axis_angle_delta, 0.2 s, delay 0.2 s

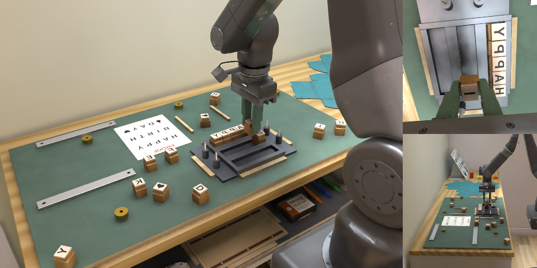R 458 -51 87, 0 0 -100, 100 0 0, 26. Base. Camera -143 423 528, 74 -42 -52, -51 -86 -3

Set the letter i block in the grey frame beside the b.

position: 0.1 0.0 -1.9; rotation: 0.04 0.11 0.99 0.5; gripper: 0.0
base: 0.0 0.0 0.0
